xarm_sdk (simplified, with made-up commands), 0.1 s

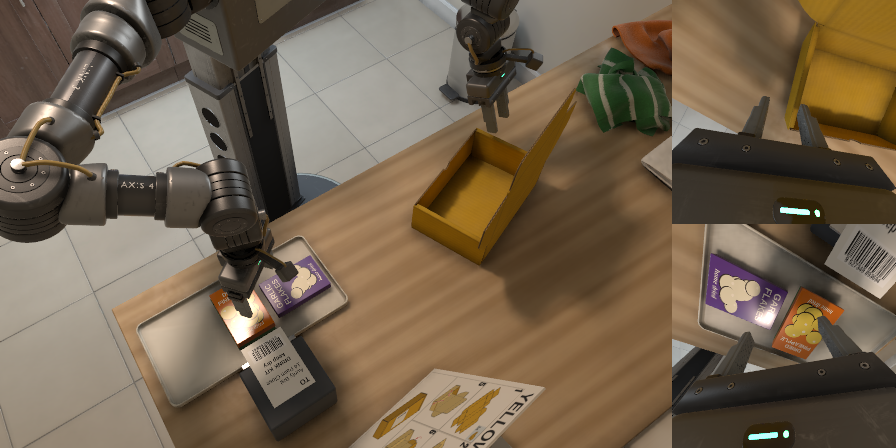R 369 -430 942, 0 0 -100, 33 -94 0, 90. L 520 142 968, 34 1 -94, 4 -100 0, 40. Base. Camera 789 -677 1825, -37 41 -83, 79 61 -5
right.set_servo_cartesian([368.7, -429.8, 942.0, -180.0, 0.1, 19.6])
right.set_gripper_position(692)
left.set_servo_cartesian([520.4, 142.2, 967.6, -179.9, -19.9, 2.1])
left.set_gripper_position(310)
base.move(0.0, 0.0, 0.0)

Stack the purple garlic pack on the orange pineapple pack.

right.set_servo_cartesian([373.4, -418.1, 943.3, -180.0, 0.0, 28.6])
left.set_servo_cartesian([520.7, 142.1, 967.8, -179.9, -19.9, 2.1])
